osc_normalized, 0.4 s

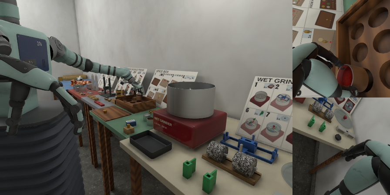R 310 -428 261, 0 0 -100, 100 0 0, 81, tips 13 -10 103, 18 89 104, 3 90 105. L 508 555 75, 9 19 -98, -89 46 1, 24, tips 13 -14 104, 13 -64 105, 5 -38 53. Base. Camera 445 -671 364, 10 97 -24, 99 -10 -2

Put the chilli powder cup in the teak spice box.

[0.000, 0.000, 0.000, 0.000, 0.000, 0.000, -1.00, 0.000, 0.000, 0.000, 0.000, 0.000, 0.000, 0.000, 0.000, 0.000, 0.009, -0.003, -0.055, 0.000, 0.000, 0.000, 0.77, 0.000, -0.016, -0.004, -0.003, 0.008, -0.005, 0.000, 0.000, 0.000, 0.000, 0.000, 0.000]
